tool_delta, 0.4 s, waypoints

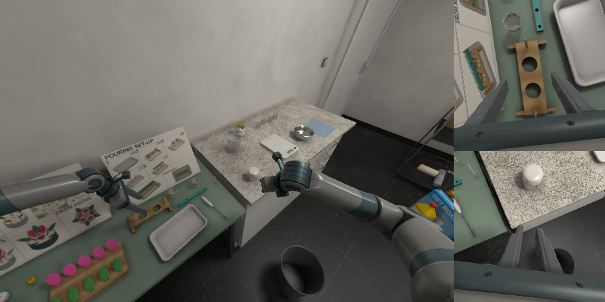R 178 588 418, -6 89 45, 99 1 12, 24. L -394 686 405, 27 94 21, 60 0 -80, 84. Base. Head -6 41. Camera 1637, 0 66 75, 100 0 0

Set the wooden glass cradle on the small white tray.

R500500500500500500500 L484503579500500500500 B500500500
